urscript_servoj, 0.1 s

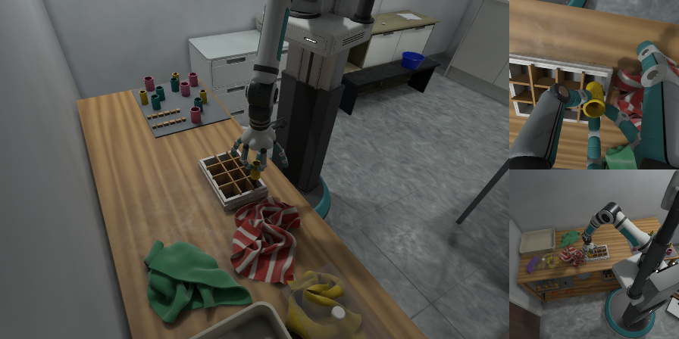R joints -29 55 97 -1 28 1, 530 257 134, 0 -1 -100, 88 48 -1, 26, tips 0 -20 146, 89 -29 145, 13 18 146, -13 18 146, -89 -29 145. Torso joints 867. Base. Camera 1054 738 769, -54 -50 -68, -71 70 5
servoj([-0.4996, 0.9553, 1.6995, -0.0111, 0.4910, 0.0093])
rq_move(213)
set_thumb([0.000, -0.020, 0.146])
set_index([0.089, -0.029, 0.145])
set_middle([0.013, 0.018, 0.146])
set_ring([-0.013, 0.018, 0.146])
set_little([-0.089, -0.029, 0.145])
set_torso([0.867])
set_base([0.000, 0.000, 0.0000])

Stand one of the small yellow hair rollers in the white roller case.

servoj([-0.5014, 0.9734, 1.6920, -0.0074, 0.4739, -0.0011])
rq_move(237)
set_thumb([0.000, -0.009, 0.140])
set_middle([0.007, 0.010, 0.141])
set_ring([-0.006, 0.010, 0.141])
set_little([-0.089, -0.028, 0.145])
set_base([0.000, 0.000, 0.0001])
